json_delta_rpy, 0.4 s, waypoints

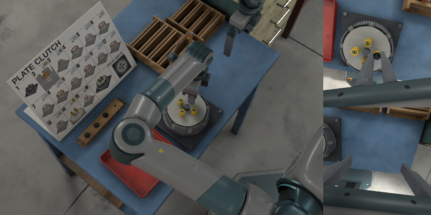R 511 -245 979, 0 0 -100, 0 -100 0, 128. L 522 -5 890, 0 0 -100, 35 -94 0, 18. Camera 191 574 2140, 28 -34 -90, -77 -63 0

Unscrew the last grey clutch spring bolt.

{"right": {"position": {"x": -0.2, "y": 0.0, "z": 0.0}, "rotation": {"roll": -0.1, "pitch": -0.1, "yaw": 0.0}}, "left": {"position": {"x": -0.2, "y": 0.2, "z": -0.3}, "rotation": {"roll": 0.1, "pitch": 0.2, "yaw": -58.5}}}
